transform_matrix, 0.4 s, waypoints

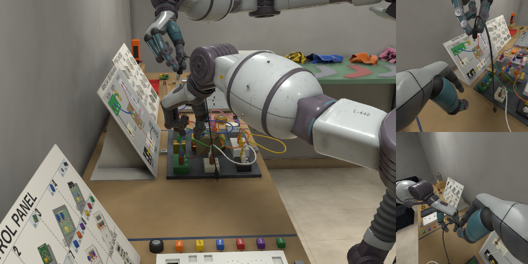R 656 -71 340, -43 44 -79, 72 70 0, 0, tips 22 46 153, 24 73 156, 9 56 78. L 631 47 189, -17 -29 -94, -87 50 0, 11, tips 22 -36 153, 24 -80 155, 9 -54 93. Base. Camera 658 1147 582, -4 -94 -34, -100 5 0
right matrix: -0.550 0.718 -0.427 0.656 0.570 0.696 0.437 -0.071 0.610 -0.003 -0.792 0.340; gripper: 0.000; thumb: 0.022 0.046 0.153; index: 0.024 0.073 0.156; middle: 0.009 0.056 0.078
left matrix: -0.472 -0.865 -0.168 0.631 -0.816 0.501 -0.288 0.047 0.334 0.001 -0.943 0.189; gripper: 0.011; thumb: 0.022 -0.036 0.153; index: 0.024 -0.080 0.155; middle: 0.009 -0.054 0.093
base: 0.000 0.000 0.000

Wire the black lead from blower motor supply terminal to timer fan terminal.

right matrix: -0.458 0.762 -0.457 0.638 0.545 0.648 0.533 -0.074 0.702 -0.005 -0.712 0.345; thumb: 0.022 0.050 0.152; index: 0.025 0.065 0.154
left matrix: -0.471 -0.866 -0.167 0.630 -0.817 0.500 -0.289 0.020 0.334 0.000 -0.943 0.165; thumb: 0.022 -0.035 0.153; index: 0.023 -0.080 0.155; middle: 0.009 -0.054 0.092
